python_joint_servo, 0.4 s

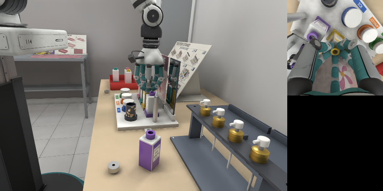R joints -6 36 111 0 33 -83, 550 56 106, 0 0 -100, 2 100 0, 21, tips 0 -19 146, 18 -6 146, 11 15 146, -11 14 146, -18 -5 146. Torso joints 764. Base. Camera 568 -597 299, -5 94 -33, 100 7 3
arm.servo_j([-0.112, 0.623, 1.940, 0.003, 0.578, -1.445])
arm.gripper.move(0.021)
arm.move_thumb(0.000, -0.019, 0.146)
arm.move_index(0.018, -0.006, 0.146)
arm.move_middle(0.011, 0.015, 0.146)
arm.move_ring(-0.011, 0.014, 0.146)
arm.move_little(-0.018, -0.005, 0.146)
torso.move(0.764)
base.move(0.000, 0.000, 0.000)

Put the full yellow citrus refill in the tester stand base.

arm.servo_j([-0.112, 0.612, 1.945, 0.003, 0.583, -1.446])
arm.gripper.move(0.039)
arm.move_thumb(0.000, -0.026, 0.147)
arm.move_index(0.024, -0.008, 0.147)
arm.move_middle(0.015, 0.021, 0.146)
arm.move_ring(-0.018, 0.025, 0.147)
arm.move_little(-0.024, -0.008, 0.146)
